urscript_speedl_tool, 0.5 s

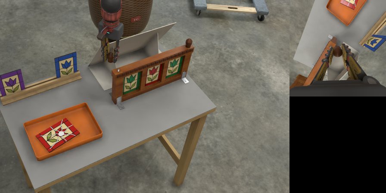R -51 1069 1150, 1 100 -1, -92 2 40, 29. Base. Camera 1354, 7 75 66, 100 -9 0

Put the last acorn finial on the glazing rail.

speedl(in_tool([-0.012, -0.057, 0.050, 0.00, -0.01, -0.30]), a=5)
rq_move(255)
set_base([0.000, 0.000, 0.000])
